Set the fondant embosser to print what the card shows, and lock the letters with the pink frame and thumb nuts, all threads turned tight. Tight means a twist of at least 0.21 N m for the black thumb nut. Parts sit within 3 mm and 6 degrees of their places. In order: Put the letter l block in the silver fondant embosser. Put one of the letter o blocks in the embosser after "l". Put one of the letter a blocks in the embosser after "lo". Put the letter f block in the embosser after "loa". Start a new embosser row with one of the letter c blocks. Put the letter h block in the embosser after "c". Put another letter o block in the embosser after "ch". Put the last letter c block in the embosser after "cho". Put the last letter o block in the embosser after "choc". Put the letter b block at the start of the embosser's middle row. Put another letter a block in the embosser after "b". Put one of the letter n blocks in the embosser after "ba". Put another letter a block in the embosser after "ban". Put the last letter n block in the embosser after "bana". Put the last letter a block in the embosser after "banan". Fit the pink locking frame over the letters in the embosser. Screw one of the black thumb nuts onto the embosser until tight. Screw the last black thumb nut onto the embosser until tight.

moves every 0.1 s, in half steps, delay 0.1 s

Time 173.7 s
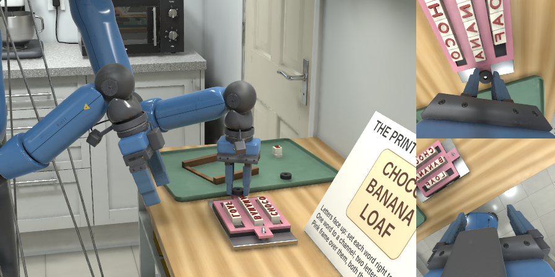C518 R478632566534594495487500401094e392621577 L520658630500600500405500532029e452617666

L501500502498618501500
L502500499500616500500
L502500499500616500500
L502500499498616501500
L502500499500616500500
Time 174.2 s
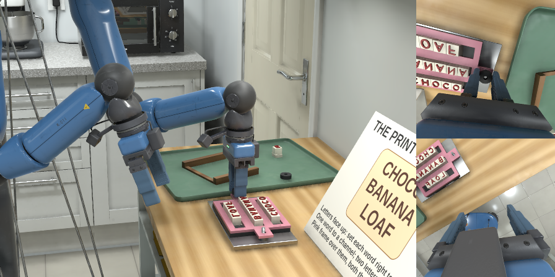C518 R477632566534594495487500401094e392621577 L520658630500600500486500599029e451617666

L504500499500618500500
L503500497498616501500
L503500497498616501500
L503500497498616501500
L501500498498616501500
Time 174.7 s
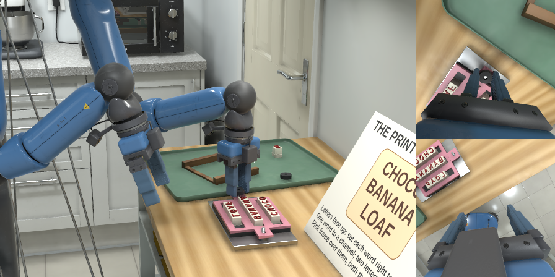C518 R477632566534594495487500401094e392621577 L520658630499600501582500557029e452617666

L501500496498618501500
L501500496498616501500
L501500496498616501500
L501500496498618501500
L499500496498618501500
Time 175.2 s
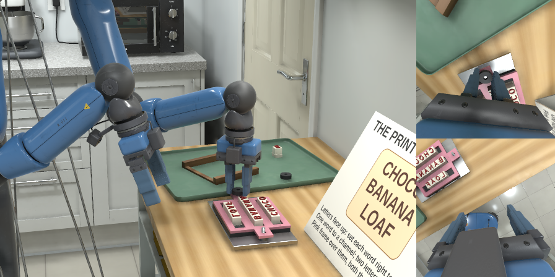C518 R478632566534594495487500401094e392621577 L520658630500600501588500453029e451617666

L499500496499616502500
L499500496499616502500
L497500497500614500510
L497500497500598500506
L498500499499574502500
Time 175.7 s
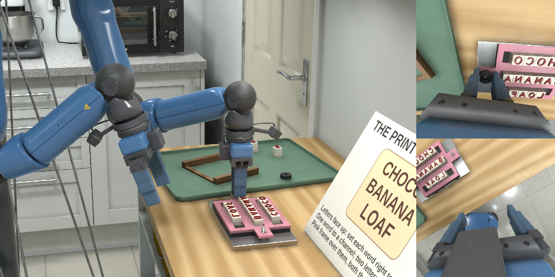C518 R478632566534594495487500401094e392621577 L521658630500600500500500400029e451617666

L498500499501542502500
L498500499500514500500
hold
hold
hold
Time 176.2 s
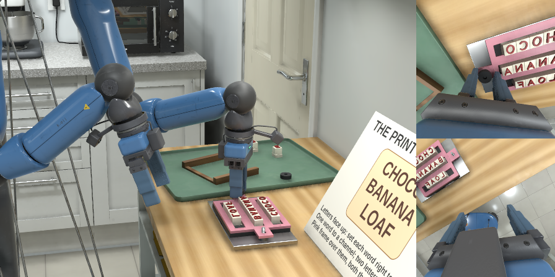C518 R478632565534594495487500401094e392621577 L520658629500600500474500404035e451617666

hold
hold
L500500500500470500500
L500498500500438500500
L500498500500412500500
L500500500500394500500
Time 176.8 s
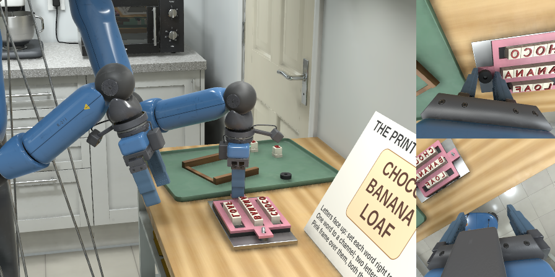C518 R478632565534594495487500401094e392621577 L520658630500600500497500400035e451617666

L500500500500386500500
L500500500500384500500
L500500500500384500500
L498500501501384502500
L498500501501384502500
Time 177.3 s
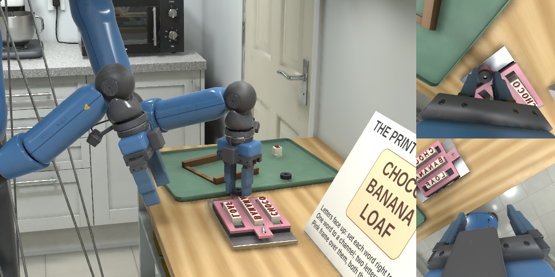C518 R478632566534594495487500401094e392621577 L520658630500600500585500448035e451617666

L500498500500382500500
L500498500500384500500
L500500500500384500500
L500500500500384500500
L500500500500384500500
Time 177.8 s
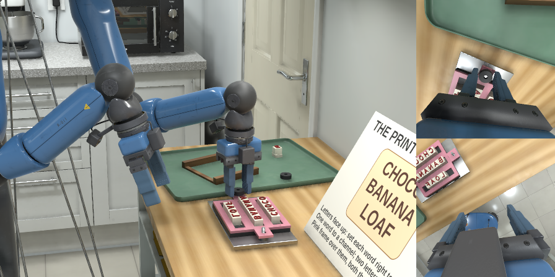C518 R478632566534594495487500401094e392621577 L520658630500600500585500553035e451617666

L500500500500384500500
L500500500501384502500
L500498500501384502500
L500498500500384500500
L500500500500384500500
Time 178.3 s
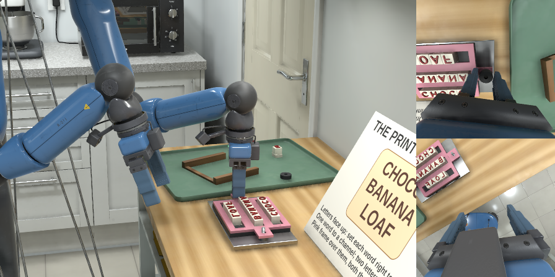C518 R478632566534594495487500401094e392621577 L520658630499600500491500600035e452617666

L498500501500384500500
L500498500500384500500
L500500500500384500500
L500500500500384500500
L500500500500384500500
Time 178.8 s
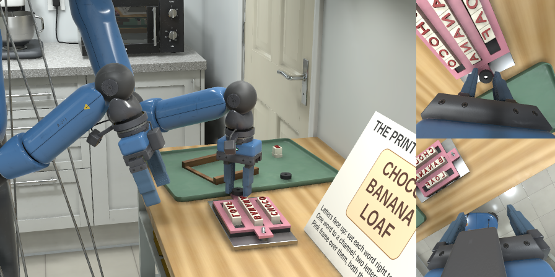C518 R478632566534594495487500401094e392621577 L520658630500600500407500537035e452617666

L500498500500384500500
L498500501500386500488
L498500501500402500500
L500500500500426500500
L500498500500458500500
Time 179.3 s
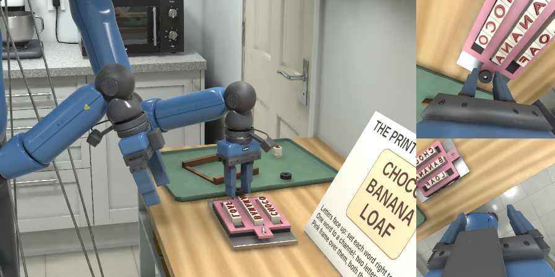C518 R478632566534594495487500401094e392621577 L520658630500600499422500438035e451617667

hold
hold
hold
hold
L500500500500500500490
hold
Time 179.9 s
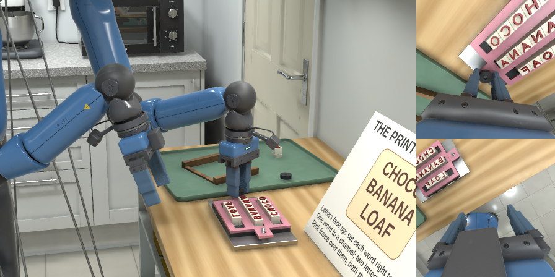C518 R478632566534594495487500401094e392621577 L520658630500600499434500424029e451617667

hold
L500500500500530500500
L500500500500562500500
L500500500500588500500
L500500500500608500500
